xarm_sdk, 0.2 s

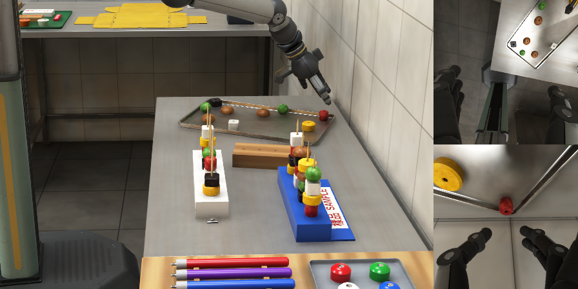R 795 -282 79, 54 -3 -84, 4 100 0, 42, tips 0 -31 145, 23 106 126, 0 29 147, -23 33 146. L 483 -54 404, 0 0 -100, 0 -100 0, 126, tips 0 76 145, 23 -74 147, 0 -74 147, -23 -74 147. Base. Camera 111 -2166 717, 18 91 -37, 98 -19 0
right.set_servo_cartesian([795.0, -282.4, 79.3, -179.7, 32.7, 177.7])
right.set_gripper_position(286)
right.move_thumb(0.0, -30.7, 145.2)
right.move_index(23.0, 105.8, 126.1)
right.move_middle(0.0, 29.3, 146.5)
right.move_ring(-23.0, 32.6, 146.5)
left.set_servo_cartesian([483.4, -53.8, 404.2, -179.9, 0.1, 0.0])
left.set_gripper_position(850)
left.move_thumb(0.0, 75.7, 144.9)
left.move_index(23.0, -74.0, 146.6)
left.move_middle(0.0, -74.0, 146.6)
left.move_ring(-23.0, -74.0, 146.6)
base.move(0.0, 0.0, 0.0)

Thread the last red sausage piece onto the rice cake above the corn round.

right.set_servo_cartesian([797.9, -281.3, 76.7, -179.8, 33.1, 177.6])
right.set_gripper_position(287)
right.move_thumb(0.0, -30.6, 145.3)
right.move_index(23.0, 105.9, 126.0)
right.move_middle(0.0, 29.7, 146.6)
right.move_ring(-23.0, 33.2, 147.0)
left.set_servo_cartesian([483.1, -54.3, 404.3, -179.8, 0.1, 0.0])
base.move(-0.1, 0.0, 0.0)
